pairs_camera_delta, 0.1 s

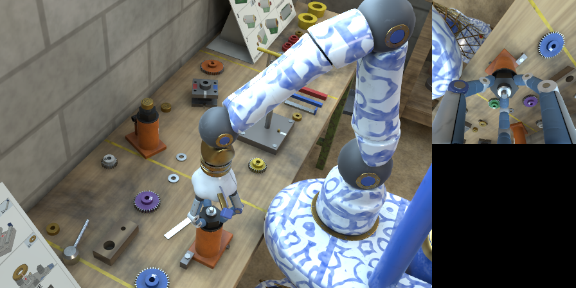R -10 151 1041, -6 72 69, -96 -22 14, 36, tips 0 -25 145, 23 13 145, -22 14 145. Base. Camera 962, 7 -72 -69

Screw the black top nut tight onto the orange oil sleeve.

position x=-1 y=-1 z=+0 rotation rx=-1.8 ry=+19.3 rz=+19.0 grip=-15 thumb thumb_x=+0 thumb_y=+36 thumb_z=-23 index index_x=-43 index_y=-24 index_z=-36 middle middle_x=+42 middle_y=-25 middle_z=-36 | base forward=+0 left=+0 turn_left=+0.0
